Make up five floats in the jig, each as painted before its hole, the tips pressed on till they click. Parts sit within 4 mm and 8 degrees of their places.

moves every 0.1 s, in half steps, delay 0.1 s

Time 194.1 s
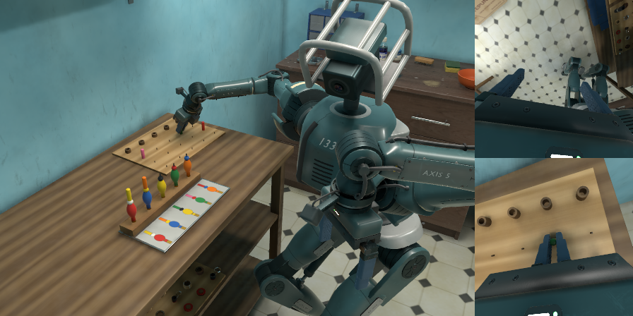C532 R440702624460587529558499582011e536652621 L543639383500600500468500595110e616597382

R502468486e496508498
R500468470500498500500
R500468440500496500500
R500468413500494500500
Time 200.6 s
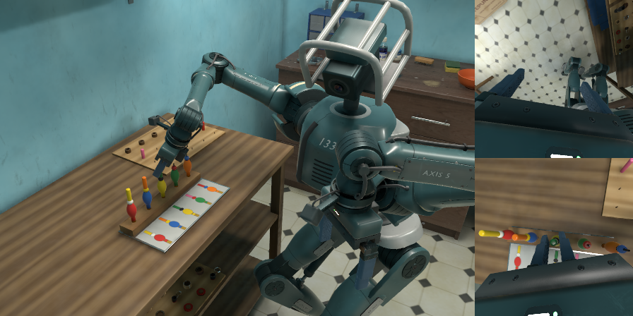C532 R438677513452587512523499597026e480620579 L543639383500600500468500595110e616598382

hold
hold
R506488498e503490500
R513474498e506482501
R519464498e508480501
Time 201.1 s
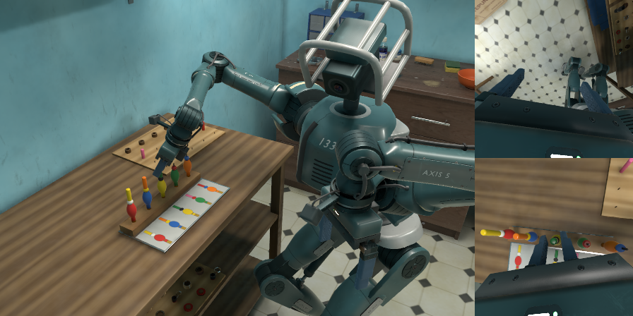C532 R438676512452587512523500597026e480619579 L543639383500600500468500595110e616597382

R522460503500502500500
R517464510
R510470520500502500500
R500484530
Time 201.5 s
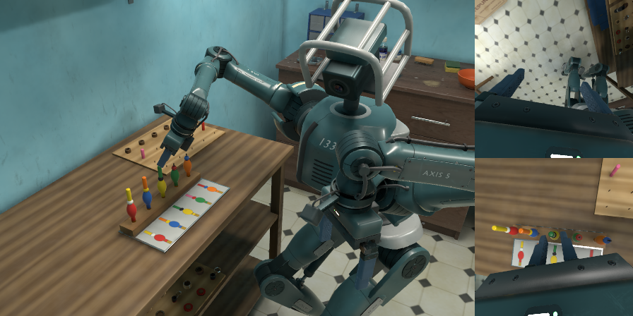C532 R442668514451587512523500597026e482616580 L543639383500600500468500595110e616598382

R492492539500502500500
R484502549500504500500
R478510561500504500500
R470522573500506500500
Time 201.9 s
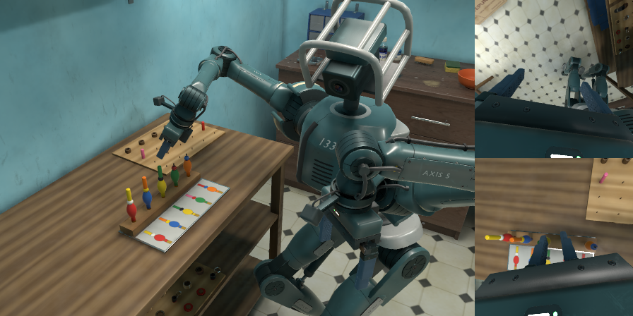C532 R440667523452587513525500597026e486617587 L543639383500600500468500595110e616598382

R461530582500508500500e529526546
R458532587500508500500
R459532588500508500500
R458536591500508500500
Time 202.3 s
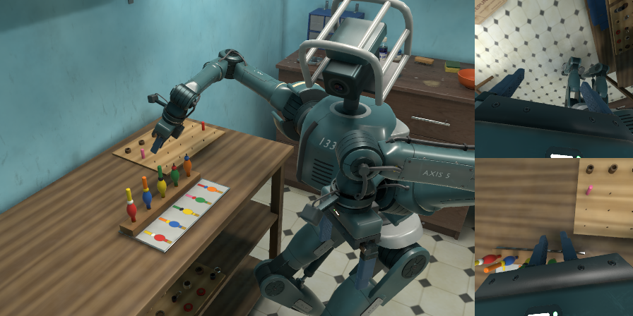C532 R432673541453587515530500595026e492624598 L543639383500600500468500595110e616597382

R456534591501508502500
R457536590501508502500
R458536587500508500500
R460538580500506500500
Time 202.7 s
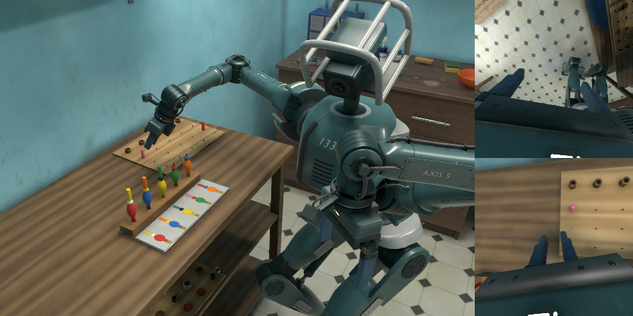C532 R423681560454587518536500593026e498631605 L543639383500600500468500595110e617597382

R466538571500504500500
R474538555500504500500e506506505
R480536540
R487528522501502502500
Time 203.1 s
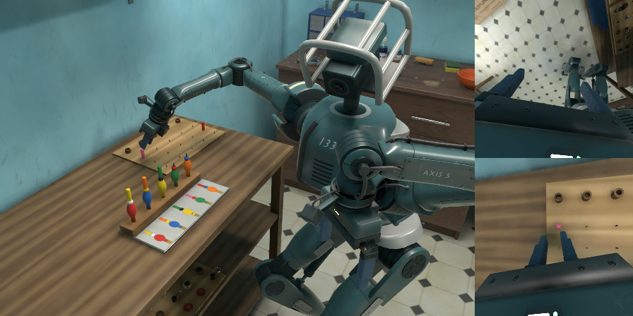C532 R416689574455587519539500592026e501634608 L543639383500600500468500595110e617597382

R497524512
R500512503
R500504500
hold
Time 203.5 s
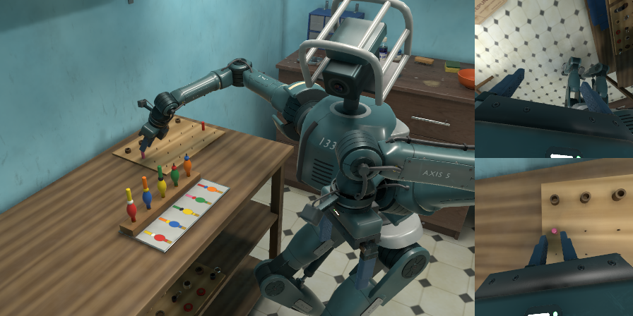C532 R415693576455587520540500592026e501635608 L543639383500600500468500595110e617597382

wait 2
R494510505
R486524508
R481534512
R480536510
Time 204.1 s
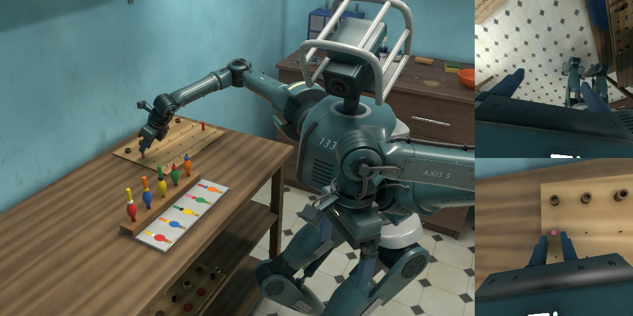C532 R413695577455587520540500592026e500635607 L543639383500600500468500595110e617597382

R486528508
R491518504
hold
hold
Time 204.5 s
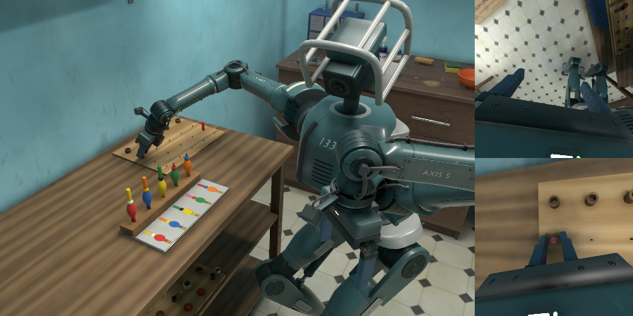C532 R410701579455587520540500592026e498636606 L543639383500600500468500595110e617597382

hold
R501500502500500500474
hold
R500500500
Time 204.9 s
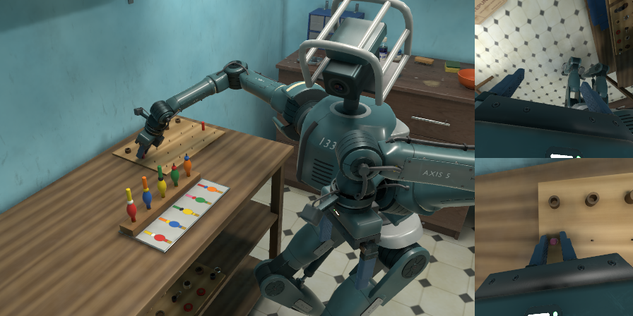C532 R410702579455587520540500592020e498636606 L543639383500600500468500595110e617597382

hold
hold
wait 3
R500486500
R502474499
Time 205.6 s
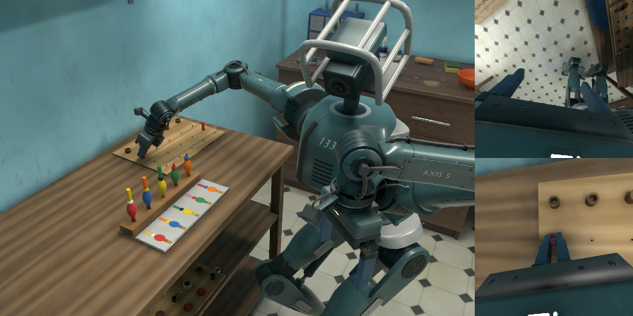C532 R410701579455587520540500592011e498636606 L543639383500600500468500595110e617597382

R507468492
R513466480
R527462462500498500500
R541458444500496500500
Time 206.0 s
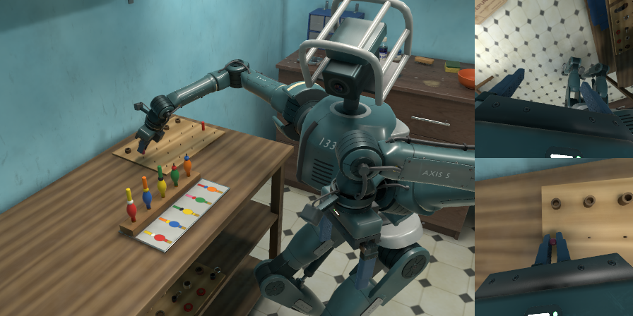C532 R412695577454587520540500592011e499635606 L543639383500600500468500595110e616597382

R550456430500494500500e503486500
R555458424502492499500e502480499
R558458421500490497500
R558458421499490498500
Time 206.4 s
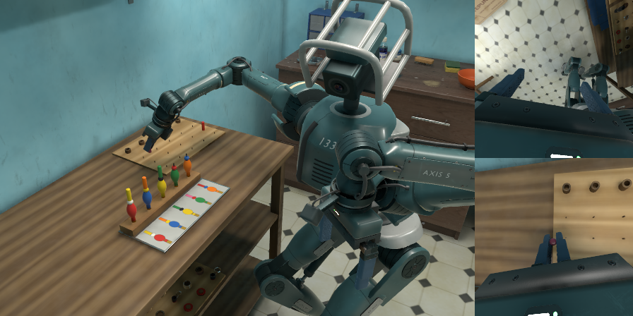C532 R422686563453587518536499593011e500633607 L543639383500600500468500595110e616598382

R557460422499492498500
R557460422499492498500
R557460422502492499500
R557464422502492499500e473462468
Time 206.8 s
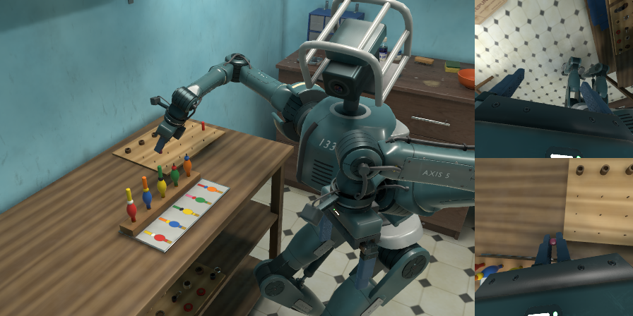C532 R436676544453587514529500596011e496627602 L543639383500600500468500595110e616598382

R552470429500492500500
R546478438499494498500
R536490451499496498500
R527502462
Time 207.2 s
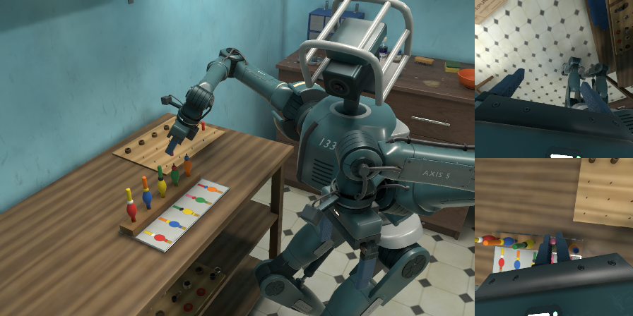C532 R445670531452587513524499597010e492622597 L543639383500600500468500595110e616597382

R516512475
R508514487500498500500
R504510495
hold
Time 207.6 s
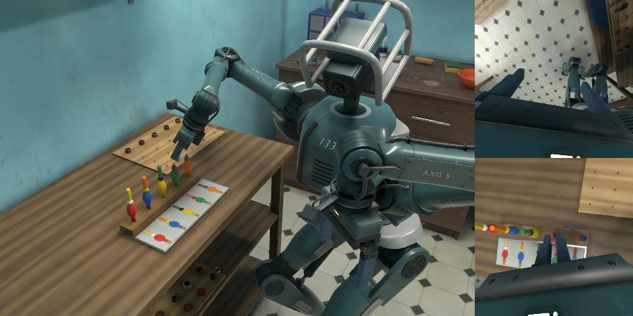C532 R450672525452587512523499597010e488620593 L543639383500600500468500595110e616598382

hold
hold
hold
R492500503
R485500506
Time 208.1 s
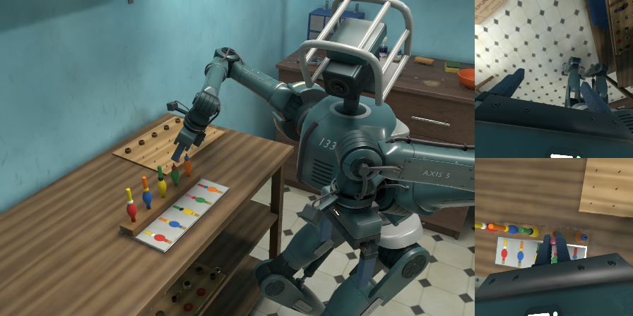C532 R450672525452587512523499597010e488620593 L543639383500600500468500595110e616598382

R483504508
R486504505
R490506503
R494506502
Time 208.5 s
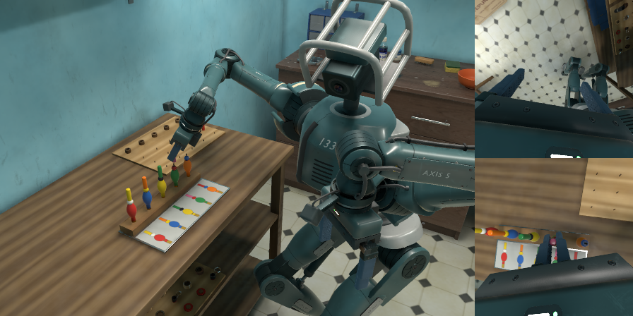C532 R446673527452587512523499597010e489621593 L543639383500600500468500595110e616598382

R498510501
R500512500
R502518499
R500524500
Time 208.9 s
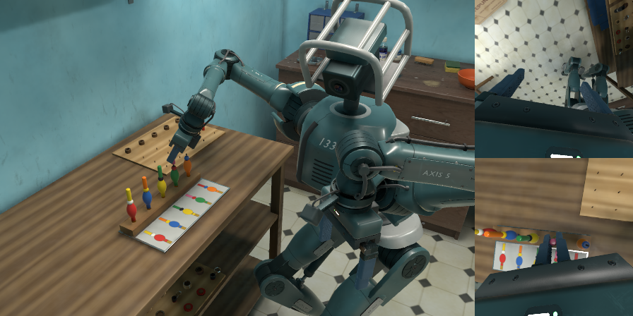C532 R446675527452587512523499597010e488622593 L543639383500600500468500595110e616598382

R500532500
R501536502e497504500
R501532502
R501528502
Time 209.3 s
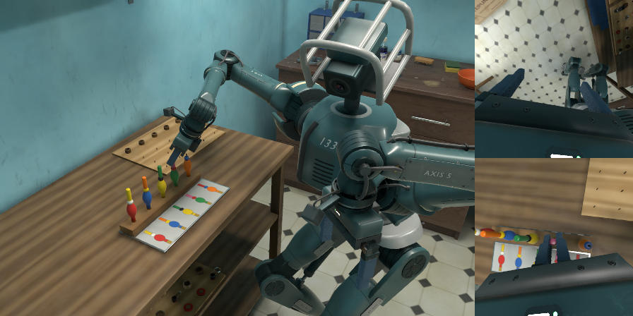C532 R446677526450586512523500597010e488623593 L543639383500600500468500595110e616597382

R501516502
R500504503
R500500503
hold
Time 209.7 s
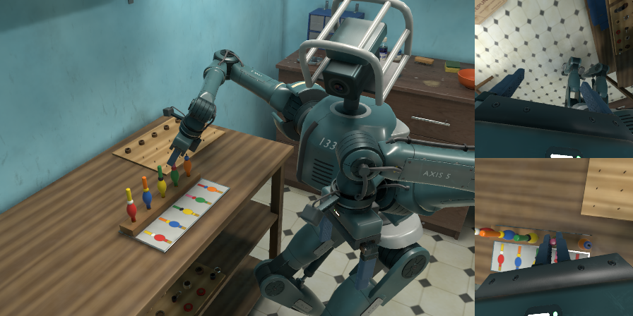C532 R446677527452587512523499597010e488622593 L543639383500600500468500595110e617598382

hold
hold
R500496500
R500492500
R500492500
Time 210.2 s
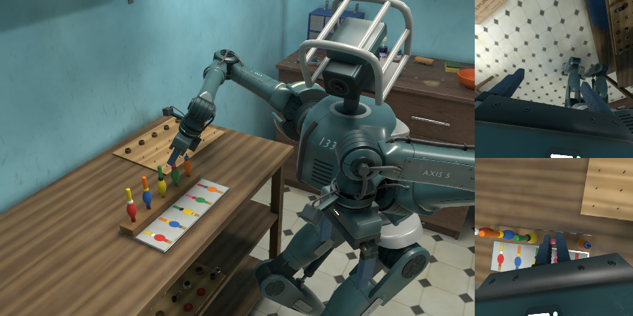C532 R446677527452587512523499597010e488622593 L543639383500600500468500595110e616597382

R500496500
hold
hold
R500504500
R500508500
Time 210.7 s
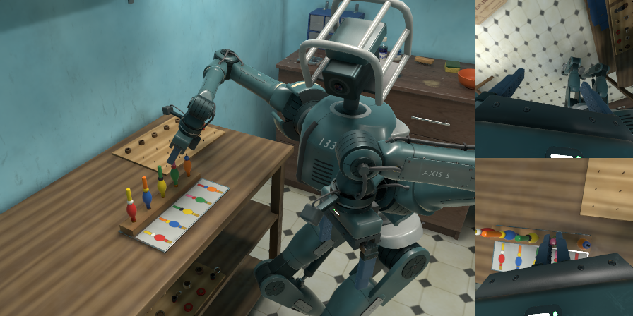C532 R446676527452587512523499597010e488622593 L543639383500600500468500595110e617597382

R500508500
hold
hold
R500500500500500500515
hold
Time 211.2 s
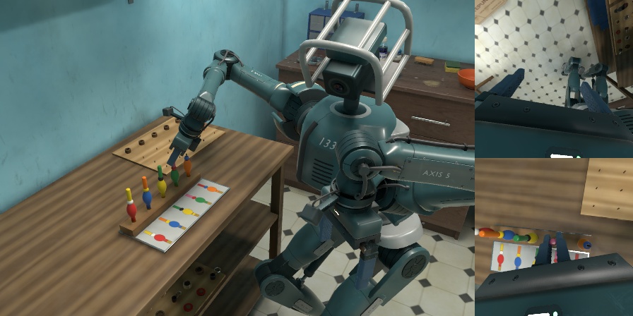C532 R446677527452587512523499597010e488623593 L543639383500600500468500595110e617597382

hold
hold
hold
hold
R509488498
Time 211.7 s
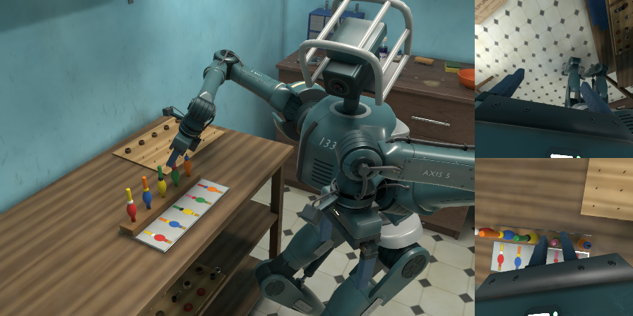C532 R446677527452587512523499597025e488623593 L543639383500600500468500595110e617597382

R515474496
R522464499500502500500
R525460504
R524464512500504500500
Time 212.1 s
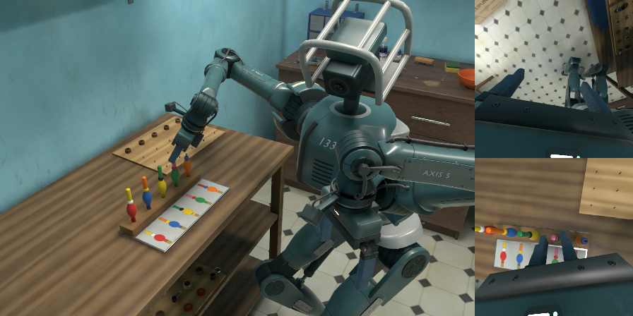C532 R449672526452587512523499597025e489621593 L543639383500600500468500595110e617597382

R521472522
R520482533500504500500
R520490543500504500500
R517498552500506500500
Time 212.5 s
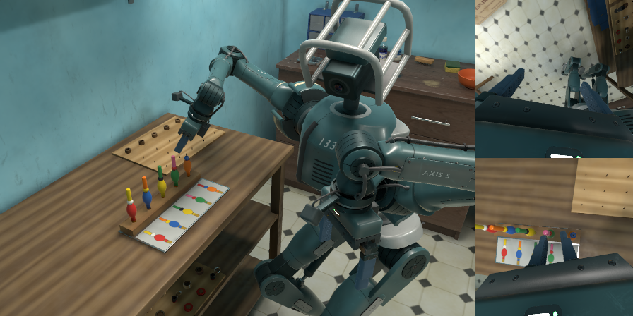C532 R453666531452587513526499597025e493621597 L543639383500600500468500595110e616597382

R514506562500508500500
R511514572500510500500
R510520580502510499500
R508526591502512499500
